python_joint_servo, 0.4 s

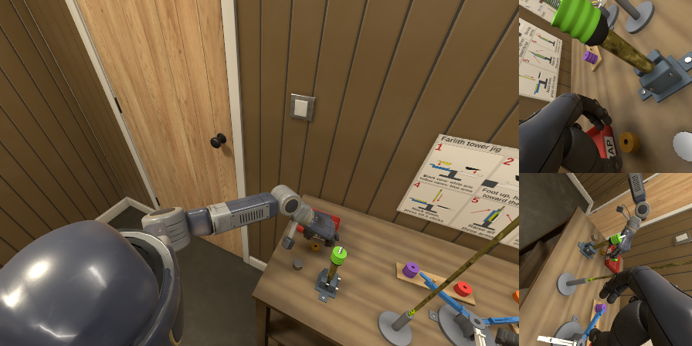R joints 73 52 -58 114 84 -93 -64, 419 -237 245, 39 -3 -92, 9 100 0, 44, tips 15 17 124, 23 76 125, 6 76 125, -10 40 66, -22 39 60. L joints 50 56 -87 80 71 -48 -52, 566 161 60, 29 10 -95, -36 93 -1, 45, tips 15 -17 124, 24 -77 125, 6 -77 125, -10 -40 66, -22 -39 59. Torso joints 679. Base. Camera 102 52 692, 62 47 -63, 60 -80 0
right.servo_j([1.266, 0.900, -1.011, 1.991, 1.469, -1.629, -1.122])
right.gripper.move(0.044)
right.move_thumb(0.015, 0.017, 0.124)
right.move_index(0.023, 0.076, 0.125)
right.move_middle(0.006, 0.076, 0.125)
right.move_ring(-0.010, 0.040, 0.066)
right.move_little(-0.022, 0.039, 0.060)
left.servo_j([0.878, 0.975, -1.524, 1.389, 1.244, -0.832, -0.904])
left.gripper.move(0.045)
left.move_thumb(0.015, -0.017, 0.124)
left.move_index(0.024, -0.077, 0.125)
left.move_middle(0.006, -0.077, 0.125)
left.move_ring(-0.010, -0.040, 0.066)
left.move_little(-0.022, -0.039, 0.059)
torso.move(0.679)
base.move(0.000, 0.000, 0.000)

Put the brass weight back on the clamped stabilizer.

right.gripper.move(0.045)
right.move_little(-0.021, 0.039, 0.060)
left.servo_j([0.870, 0.953, -1.532, 1.359, 1.234, -0.817, -0.923])
left.gripper.move(0.038)
left.move_thumb(0.015, -0.019, 0.124)
left.move_index(0.024, -0.076, 0.125)
left.move_middle(0.006, -0.076, 0.125)
left.move_ring(-0.011, -0.040, 0.066)
left.move_little(-0.021, -0.039, 0.059)
